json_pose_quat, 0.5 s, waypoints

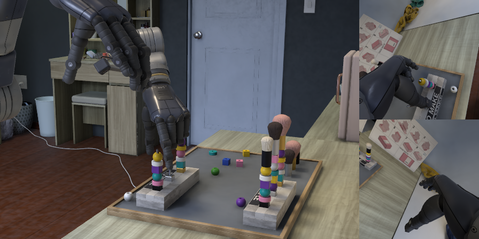R 460 -245 1098, 0 0 -100, 100 0 0, 96, tips 15 -12 123, 21 106 124, 4 106 125, -13 107 122, -28 104 102. L 421 18 910, 0 0 -100, -73 69 0, 59, tips 15 4 125, 15 -97 125, 6 -44 74, -10 -40 66, -22 -39 60. Base. Camera 822 -856 1198, -37 90 -22, 92 38 1
{"right": {"position": [0.460, -0.245, 1.098], "rotation": [0.000, -0.707, -0.707, 0.001], "gripper": 0.096, "thumb": [0.015, -0.012, 0.123], "index": [0.021, 0.106, 0.124], "middle": [0.004, 0.106, 0.125], "ring": [-0.013, 0.107, 0.122], "little": [-0.028, 0.104, 0.102]}, "left": {"position": [0.421, 0.018, 0.910], "rotation": [0.000, 0.395, -0.919, 0.002], "gripper": 0.059, "thumb": [0.015, 0.004, 0.125], "index": [0.015, -0.097, 0.125], "middle": [0.006, -0.044, 0.074], "ring": [-0.010, -0.040, 0.066], "little": [-0.022, -0.039, 0.060]}, "base": [0.000, 0.000, 0.000]}

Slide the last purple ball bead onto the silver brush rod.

{"left": {"position": [0.444, 0.025, 0.938], "rotation": [0.002, 0.503, -0.865, 0.001], "gripper": 0.026, "thumb": [0.015, -0.019, 0.125], "index": [0.015, -0.073, 0.125], "middle": [0.007, -0.044, 0.074], "ring": [-0.010, -0.041, 0.066]}}
